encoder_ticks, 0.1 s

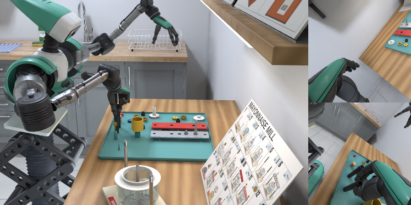R joints 97 72 -77 136 107 -61 -18, 349 -103 104, 0 1 -100, 17 99 1, 13, tips 15 33 125, 24 60 126, 6 62 125, -10 40 66, -21 40 59. L joints 96 66 -42 86 86 -97 -3, 529 395 293, 0 1 -100, -94 34 1, 96, tips 15 12 123, 21 -106 124, 4 -106 125, -13 -107 122, -28 -104 102. Torso joints 199. Base. Camera 575 -1439 640, -5 94 -35, 100 5 0
3153,2869,1170,3598,3269,1349,1843,13,15,33,125,24,60,126,6,62,125,-10,40,66,-21,40,59,3144,2805,1565,3023,3024,945,2013,96,15,12,123,21,-106,124,4,-106,125,-13,-107,122,-28,-104,102,199,0,0,2048

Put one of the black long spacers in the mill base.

3153,2868,1170,3598,3269,1349,1843,0,15,36,125,24,56,126,6,57,125,-10,41,66,-22,40,59,3144,2805,1565,3023,3024,945,2012,96,15,12,123,21,-106,124,4,-106,125,-13,-107,122,-28,-104,102,199,0,0,2048
